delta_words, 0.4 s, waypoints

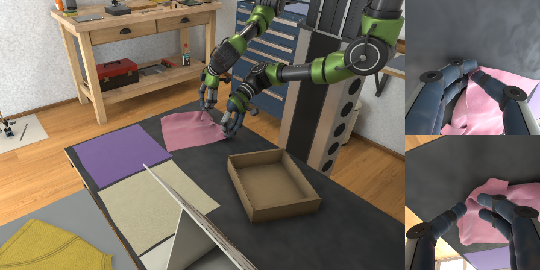R 14 568 1010, -20 97 -13, 43 -3 -90, 14, tips 0 -16 146, 12 15 146, -12 15 147. L 95 589 850, -29 93 -23, -73 -37 -57, 0, tips 0 3 145, 12 -3 146, -12 -5 148. Base. Camera 617, 1 58 82, 100 -1 0

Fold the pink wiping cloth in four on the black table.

R left 2 up 2 away 3 tipnear 1 cw 3 open 14t500493500i500508500m500506500 L right 0 tipaway 0t500481489i500515492m500518490 B500500500
